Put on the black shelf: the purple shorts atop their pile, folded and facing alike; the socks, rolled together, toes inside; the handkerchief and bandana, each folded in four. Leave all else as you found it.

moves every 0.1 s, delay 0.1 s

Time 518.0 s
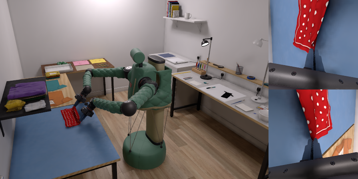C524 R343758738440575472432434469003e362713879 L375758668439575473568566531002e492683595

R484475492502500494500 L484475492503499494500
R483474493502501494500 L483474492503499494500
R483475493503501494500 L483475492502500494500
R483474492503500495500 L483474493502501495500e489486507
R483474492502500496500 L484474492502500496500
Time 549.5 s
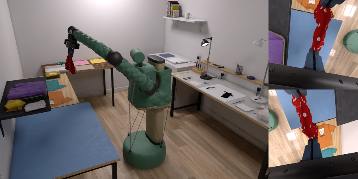C524 R343624749476597490412474460003e381622867 L355624722477597489588525540003e464607654

B508500500
B514500499
B519500499
B523500499
B527499500
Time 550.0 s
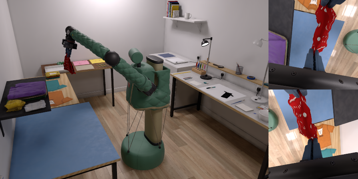C524 R337624747476597490412474460003e376622865 L349624720477597490588525540003e459607651

B529499500
B531500499
B532500499
B531500499
B529500499
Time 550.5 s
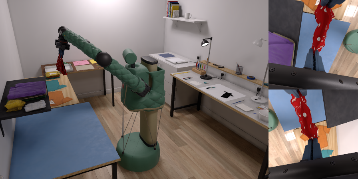C524 R322624741476597490412474460003e362622859 L334624713477597490588525540003e444607645

B527500499
B524499500
B519499500
R502499500 B514500499
B509500499
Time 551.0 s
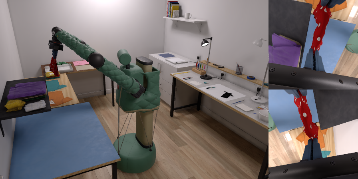C524 R310624736476597490412474461003e350622854 L322624709477597490588525540003e432607640

hold
hold
hold
hold
hold
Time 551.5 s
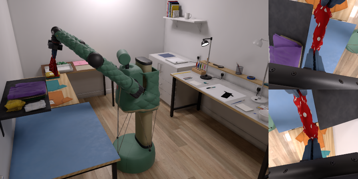C524 R310623736476597490412474461003e348622854 L322623709477597490588525540003e430607639

hold
hold
hold
hold
hold
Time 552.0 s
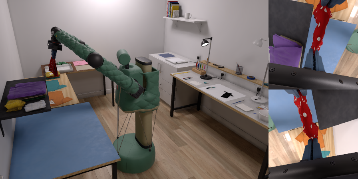C524 R309624736476597490412474461003e348622853 L321624709477597490588525540003e429607639

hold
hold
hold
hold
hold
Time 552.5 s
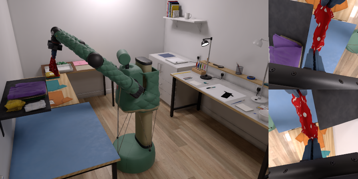C524 R309624736476597490412474461003e348622853 L321624709477597490588525540003e429607639

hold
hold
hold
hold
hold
